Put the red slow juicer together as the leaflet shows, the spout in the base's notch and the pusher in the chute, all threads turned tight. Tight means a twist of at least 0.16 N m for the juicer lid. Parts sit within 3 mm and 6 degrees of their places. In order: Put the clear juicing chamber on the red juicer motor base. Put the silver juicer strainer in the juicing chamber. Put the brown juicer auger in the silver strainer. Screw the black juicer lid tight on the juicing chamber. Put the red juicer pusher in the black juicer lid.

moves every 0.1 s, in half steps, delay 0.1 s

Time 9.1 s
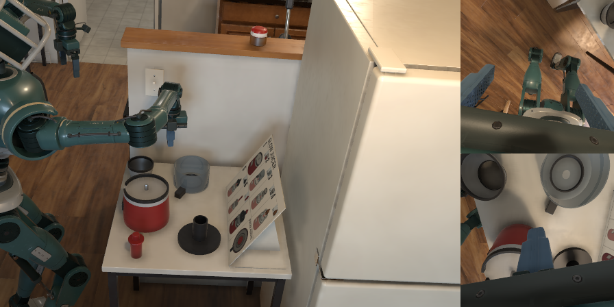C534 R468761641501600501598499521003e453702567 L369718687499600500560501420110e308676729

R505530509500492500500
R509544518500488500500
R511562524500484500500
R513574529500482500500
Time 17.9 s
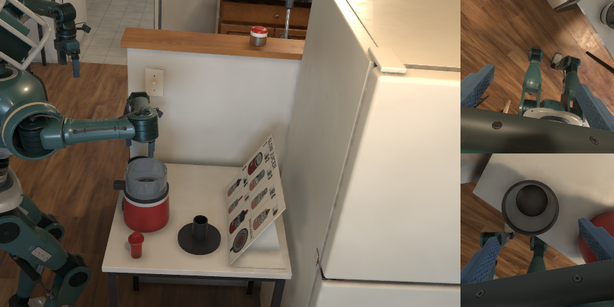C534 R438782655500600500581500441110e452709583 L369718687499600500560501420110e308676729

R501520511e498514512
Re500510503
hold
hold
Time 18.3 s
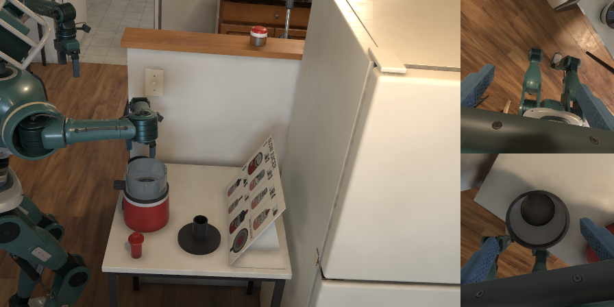C534 R438787658500600501581500442110e452711587 L369718687499600500560501420110e308675729

hold
R500510500
R500522500500498500500
R500540500
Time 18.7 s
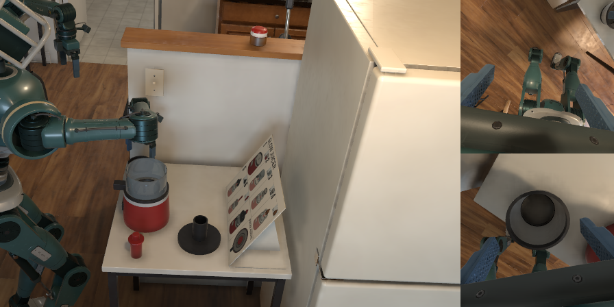C534 R438788658500600501581500442110e452712587 L369718687499600500560501420110e308675730

R501552498
R500544497
R500526500
R500512500
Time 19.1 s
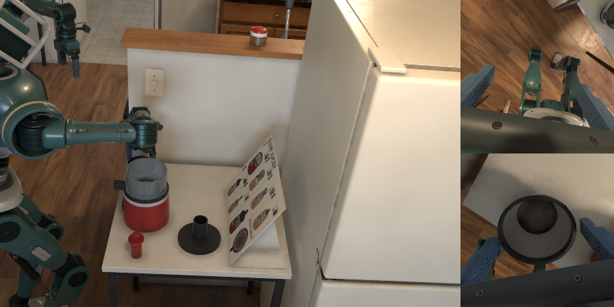C534 R438797658500600501582500442110e451717588 L369718687499600500560501420110e308675730

R500506500498500499460
R500502500498500499460
R500502500500500500460
R500502500500500500460
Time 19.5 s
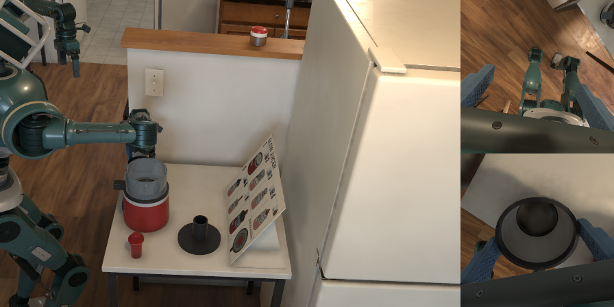C534 R438799658501600500582500442101e451718589 L369718687499600500560501420110e308675730

R500502500500500500490
R500502500500500500490
R500502500500500500490
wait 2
R500492500
R500480500
R501458498
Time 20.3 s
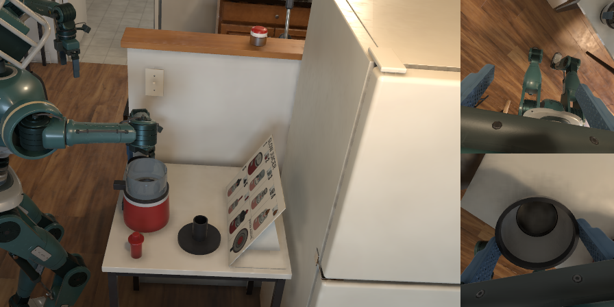C534 R438799658501600500582500442100e451717589 L369718687499600500560501420110e308675730

R502438494
R503418487
R505408478e505444465
R507402472
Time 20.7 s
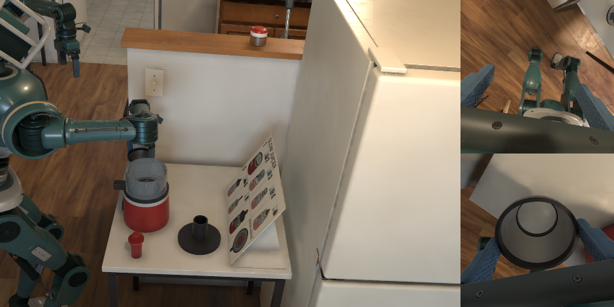C534 R438786656501600501582500442100e452711585 L369718687499600500560501420110e308675730

R508400468
R508400468
R508402468
R510406462
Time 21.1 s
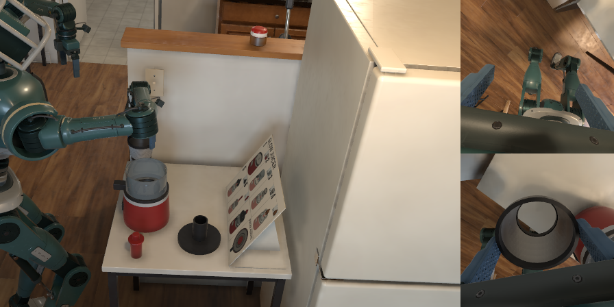C534 R440764650501600501582500442100e452700576 L369718687499600500560501420110e308676729

R512410450
R516424433
R521438421
R522458410e485494410
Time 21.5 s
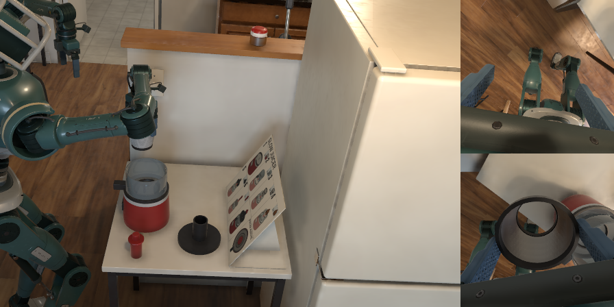C534 R442745639501600501582500442100e451693564 L369718687499600500560500420110e308676729

R523476405e481504407
R523494403e478520407
R523506405500502500500e473526410
R520510416
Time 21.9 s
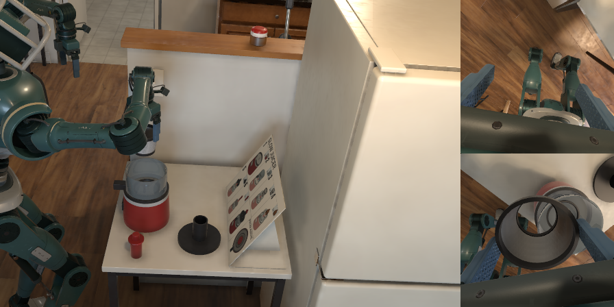C534 R447739618501600501582500442100e447694543 L369718687499600500560501420110e307676729

R515510432
R511508455
R507504472
hold
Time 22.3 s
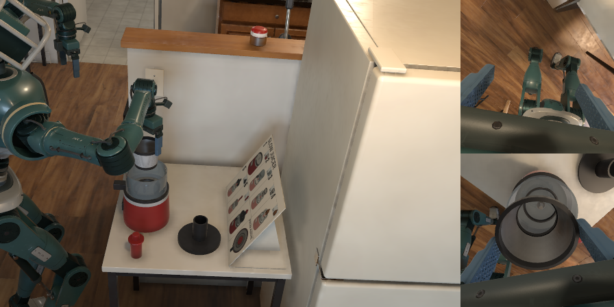C534 R451741603501600501581500442100e441700529 L369718687499600500560501420110e307676729

R500500497
hold
hold
R500510500499500502500
R501524498
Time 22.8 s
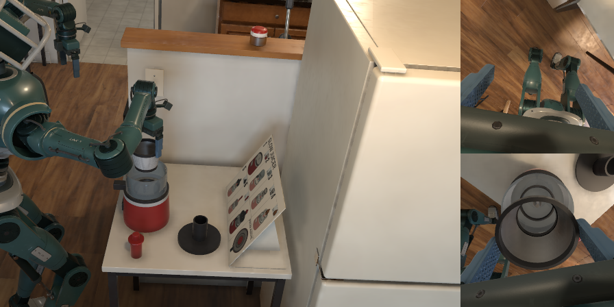C534 R451742602501600501581500442100e441700528 L369718687499600500560501420110e308676729

R503544500
R503562500
R500570500
R498568499
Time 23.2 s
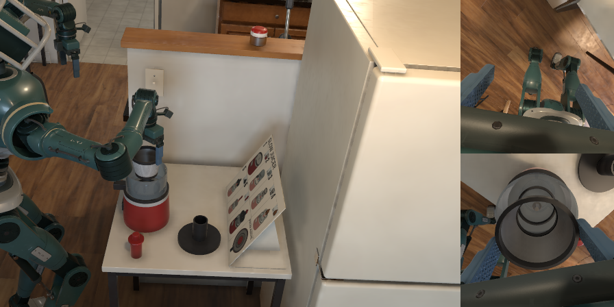C534 R452751602500600500581500442100e441703528 L369718687499600500560501420110e308676729

R500556500
R500540500
R500528500
R500518500
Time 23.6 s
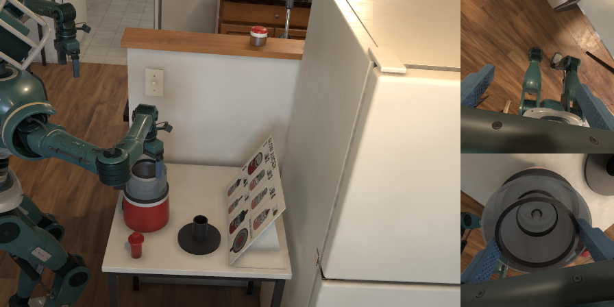C534 R452763602500600500581500442100e441707527 L369718687499600500560501420110e308676729

R498510499
hold
hold
R500504500500500500510
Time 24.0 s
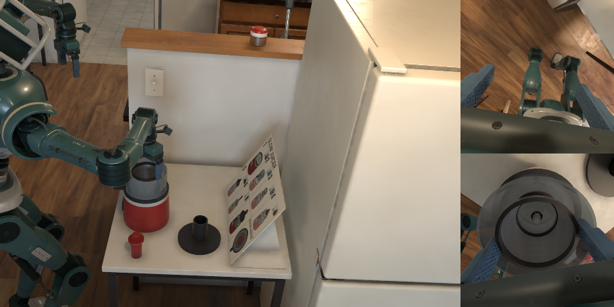C534 R452765602501600500581500442100e441707527 L369718687499600500560501420110e308676729

R500504500500500500506
hold
hold
R500494500
R500484500
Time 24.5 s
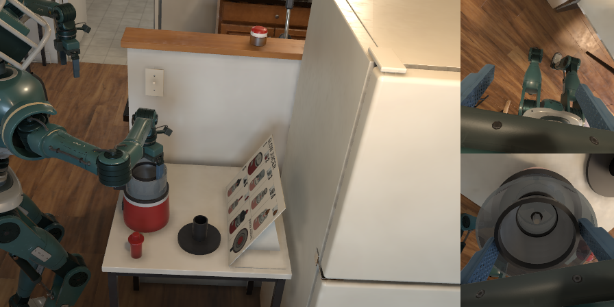C534 R452766602501600500581500442106e441707527 L369718687499600500560501420110e308676729

R500466500500502500500
R500446497501504498500e495484496
R502442488507516495460e484486479
R505452475513536487460
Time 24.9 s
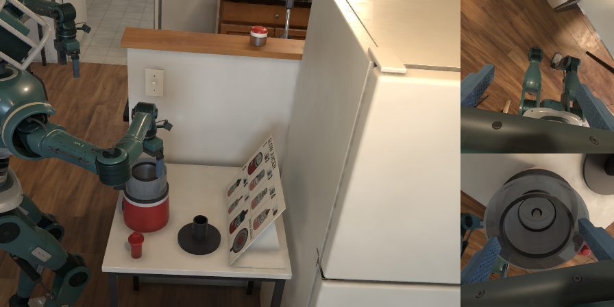C534 R452759602501600501580499441106e440705527 L369718687499600500560501420110e308676729

R507466469517544483460
R507478472514540483460
R507486479510532488460
R503490487506522492466
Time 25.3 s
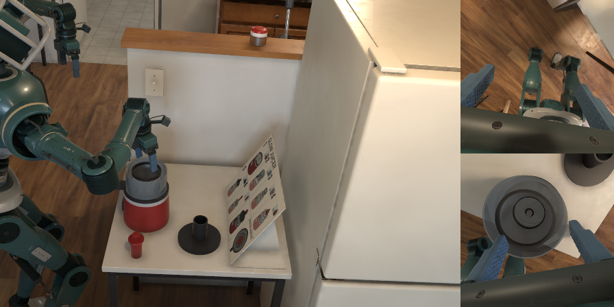C534 R453751596514599510561499420078e433707517 L369718687499600500560501420110e308676729

R501496493504510495500
hold
R500500500
hold
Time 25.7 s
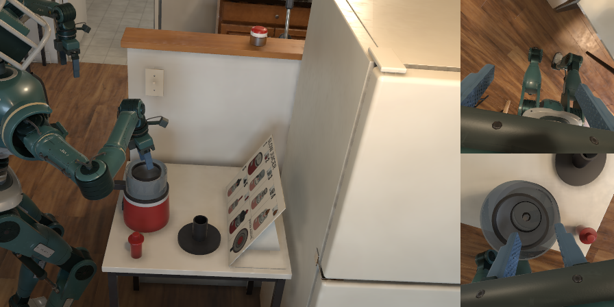C534 R453749594519598512552500415044e431709514 L369718687499600500560501420110e308676729

hold
B502499504
B507496516
B514491532
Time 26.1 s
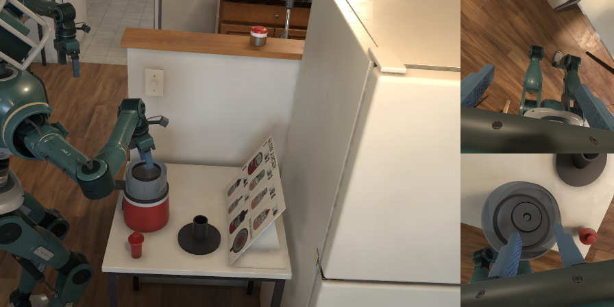C534 R454749595519598512553500415044e432709515 L369718687499600500561501421110e307676729

B521487547
B526484558
B529482566
B530482568
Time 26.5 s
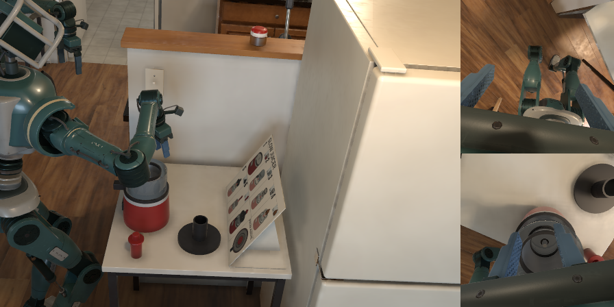C534 R466749615517598514565500424044e452709530 L368718693499600500572501431110e301676726

B529483565
R500500500 B525486556
B520489545
B513492529
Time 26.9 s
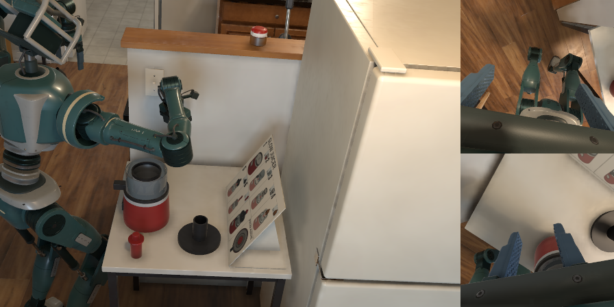C534 R476750642513598517578500438044e480709557 L365718701499600500584501445110e293676720

B505496513
hold
B498502495
B496505487
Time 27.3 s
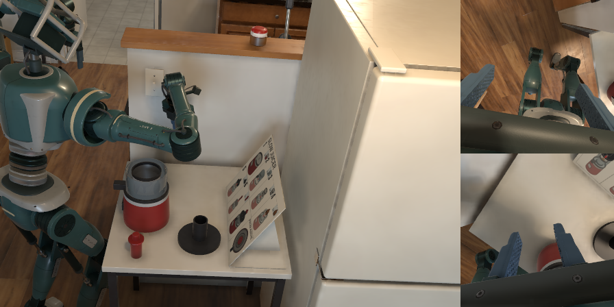C534 R477749646513598517580500440044e486709565 L364718702499600500585501448110e291676718

B495505485
hold
hold
hold
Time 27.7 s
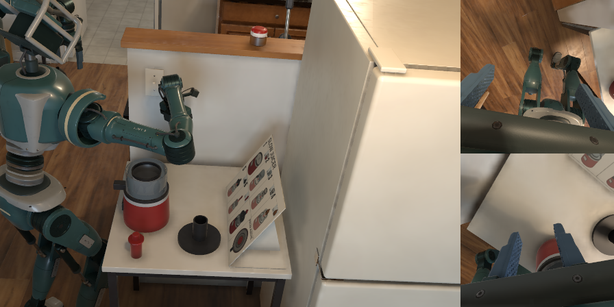C534 R475749642514598517578500438044e482709560 L364718701499600500584501445110e292676720

hold
hold
hold
hold
hold
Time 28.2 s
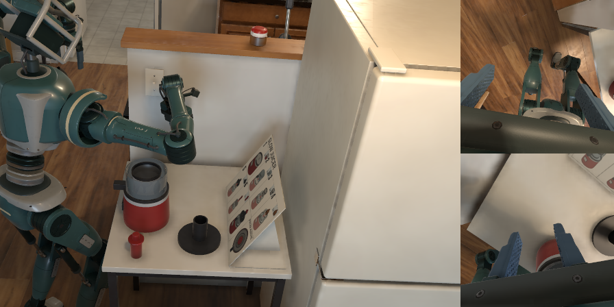C534 R476749643514598517578500438044e482709560 L365718701499600500584501445110e292676720

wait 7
B499501497
B497502493
B496502491
B497502493
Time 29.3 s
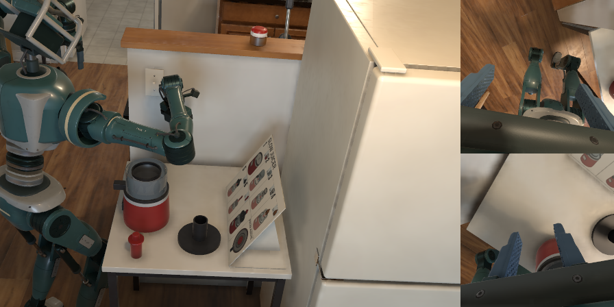C534 R476749641514598517578500437044e481709559 L365718701499600500583501445110e293676720

R502502501 B501500502
R511504506501506498500
R523510513504514495500
R538518520510524490500
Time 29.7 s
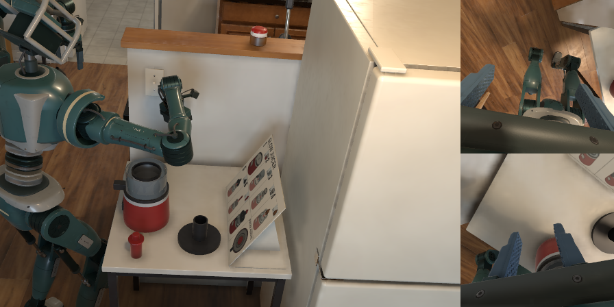C534 R476750641515597517576500435044e480709559 L365718701499600500583501444110e293676720

R555524527514534486500
R572532536516542480500
R584538543517550476500
R589540542514554473500
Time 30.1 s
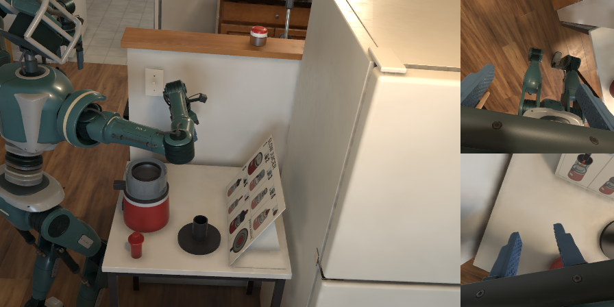C534 R488755647529593521559500419044e482709561 L365718701499600500583501444110e293676720

R589538540511554470500
R589538540510554469500e521494582
R589538540508554468500
R590536538504554467500
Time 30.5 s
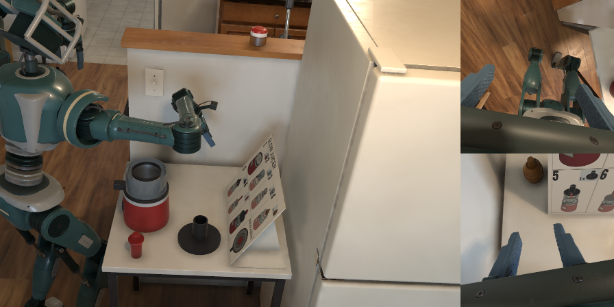C534 R507764656554583512521500402044e486708576 L365718701499600500583501444110e293676720

R590540532500552469500
R594542528499544473500
R593542522499534479500
R581540515499522486500
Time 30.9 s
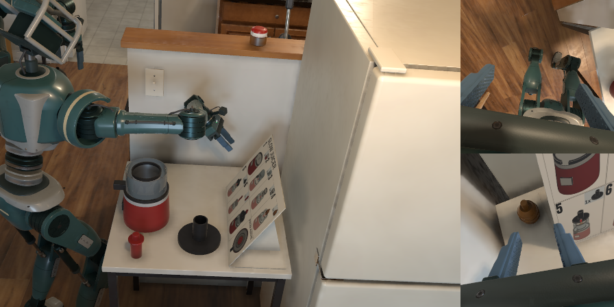C534 R527772663571569488484500401044e488711598 L365718701499600500583501444110e293676720

R565534509498512493500
R544522503500504497500
R527512502
R513506500
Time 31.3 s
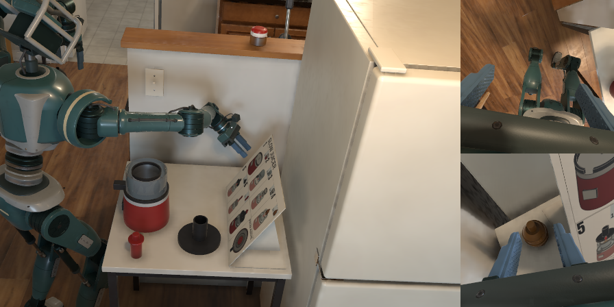C534 R542780666573565479472501404044e486717609 L365718701499600500583501444110e293676720

hold
R500500500
hold
R500500500
R504506501
R510516503e497504516
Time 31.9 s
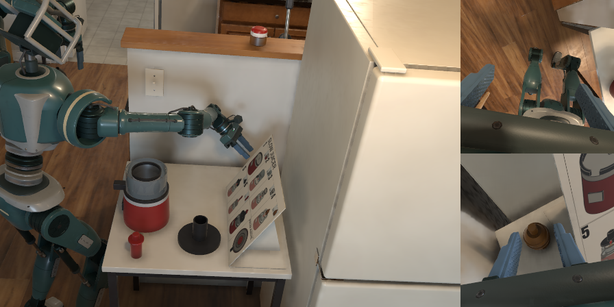C534 R543780666574565480473501404044e486717609 L365718701499600500583501444110e293676720

R519530502498500499500
R527540502
R532546503
R533546501
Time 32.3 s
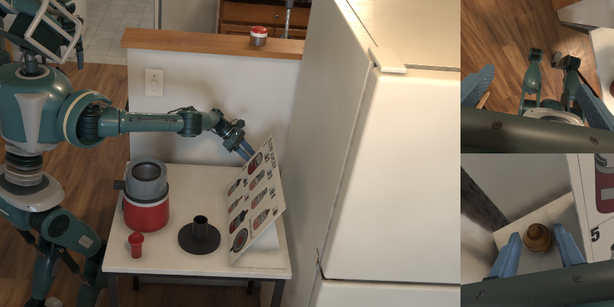C534 R547786666574564479473500404044e485720613 L365718701499600500583501444110e293676720

R531544500
R528538500
R521526499
R513514497500500500460
